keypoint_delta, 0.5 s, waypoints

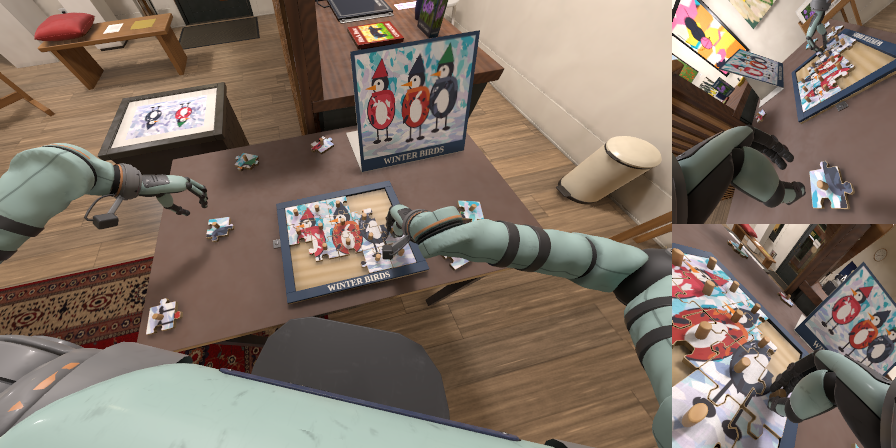R 122 494 261, -1 100 2, -15 -2 99, 4, tips 13 31 104, 21 47 105, 6 48 105. L -346 416 292, 0 100 0, -77 0 -64, 26, tips 13 -20 105, 20 -58 106, 5 -59 106. Camera 528, -4 87 50, 100 4 0

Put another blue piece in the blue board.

R501502500499501504500501495t501508497i499497499m500496498 L500500500497500497504500503t500500500i500500500m500500500
